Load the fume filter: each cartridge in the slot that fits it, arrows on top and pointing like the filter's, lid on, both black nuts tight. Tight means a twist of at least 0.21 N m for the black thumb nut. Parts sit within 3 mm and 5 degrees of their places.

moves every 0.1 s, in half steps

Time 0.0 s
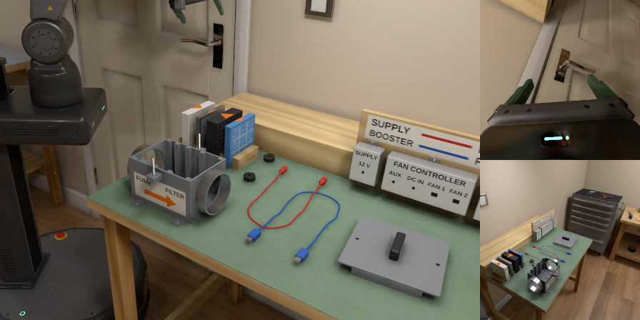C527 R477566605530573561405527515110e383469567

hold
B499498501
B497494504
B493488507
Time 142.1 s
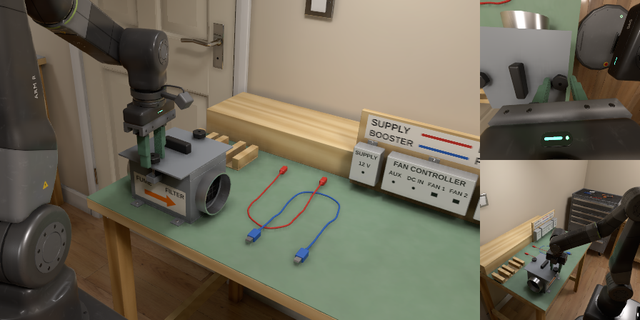C527 R461614461500600500465500406039e429498396

R502500499500392500500
R502500499500392500500
R500500500500390500500
R500500500500390500500
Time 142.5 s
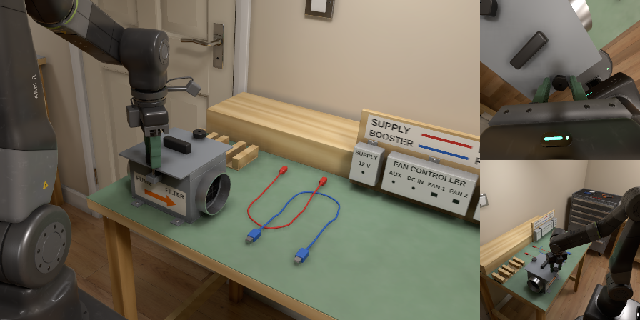C527 R462614462500600501546500411039e429498396

R499500498500392500500
R499498498500392500500
R500498500499390498500
R502500499499390498500
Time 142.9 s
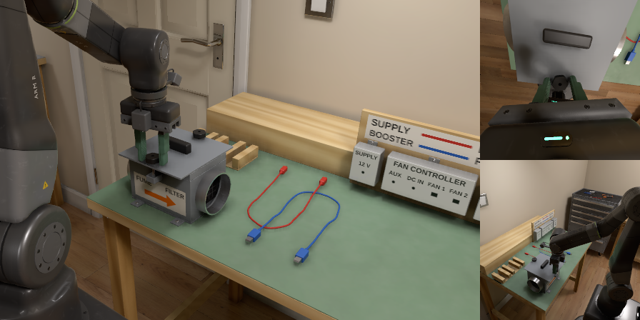C527 R461614462500600500597500475039e429498396

R499500498500392500500
R499500498500392500500
R500500500500392500500
R500500500500392500500
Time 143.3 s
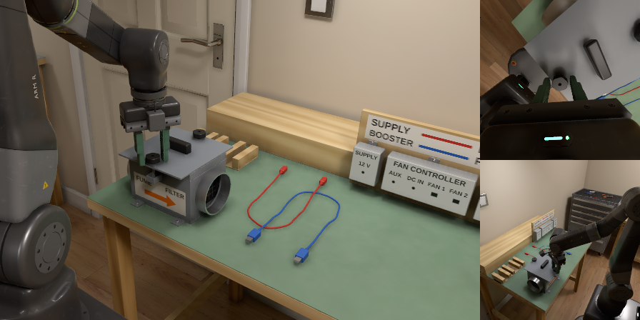C527 R461614462500600500584500554039e429498397

R502498499500390500500
R501498497500390500500
R499500498500392500500
R500500500502392499500
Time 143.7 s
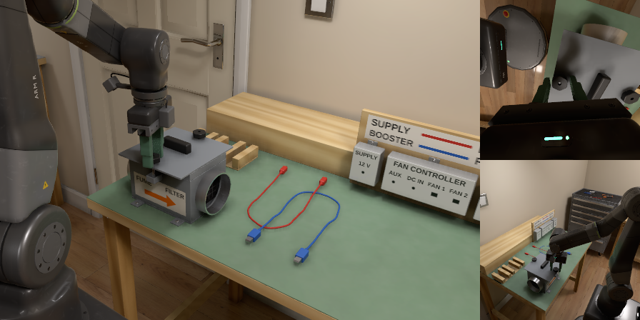C527 R461614461500600500516500599039e429498397

R500500500502390499500
R499498498500394500500
R500498500500410500500
R502500499500430500500
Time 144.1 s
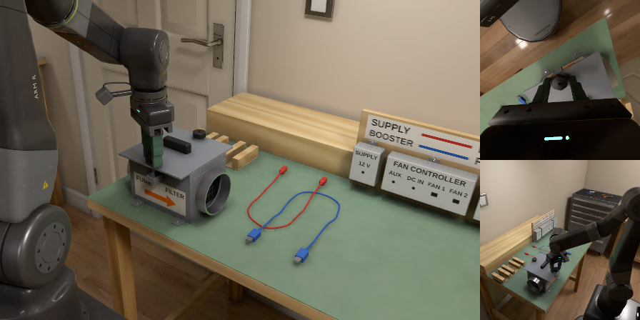C527 R461614462500600500443500582039e429498397

R502500499500462500500
R499500498500488500500
hold
R500500500500500500461
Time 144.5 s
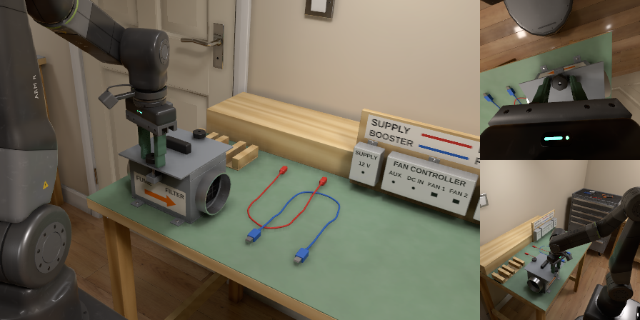C527 R461614461500600500429500571039e429498397

hold
hold
hold
hold
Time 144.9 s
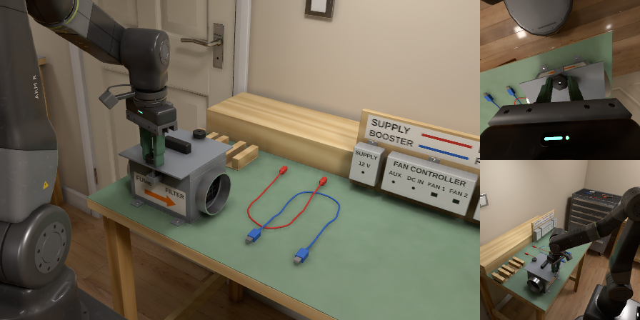C527 R462614462500600500429500571029e429498397

hold
R499498498500504500500
R499498498500526500500
R499498498500554500500
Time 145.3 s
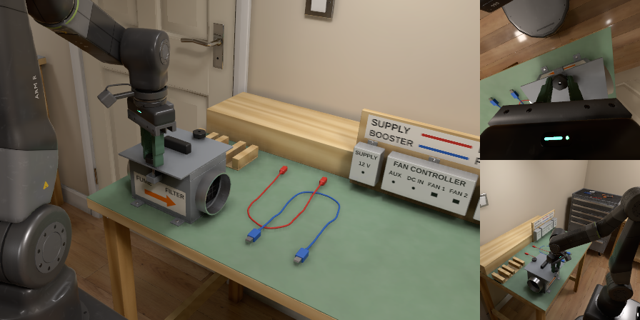C527 R462614462500600500440500580029e429498397

R499498498500578500500
R499498498500594500500
R500498500500600500500
R500498500500602500500
